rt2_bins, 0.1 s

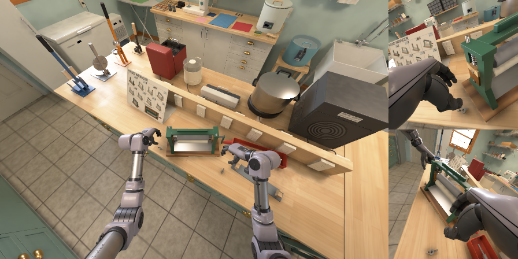R 447 -179 209, -8 28 -96, 84 53 9, 38, tips 15 21 124, 23 74 125, 5 74 125, -11 40 66, -27 38 59. L 586 233 156, 0 -26 -96, -99 12 -3, 39, tips 15 -20 125, 23 -74 126, 5 -73 125, -11 -40 66, -27 -38 60. Base. Head 0 60. Camera 227 0 902, 50 0 -87, 0 -100 0

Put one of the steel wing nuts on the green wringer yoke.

0 125 127 110 122 124 141 158 128 130 128 128 127 128 128 127 128 128 128 128 128 128 128 128 130 115 135 126 124 163 128 127 128 128 128 128 128 128 128 128 128 128 128 128 128 128 128 128 128 128
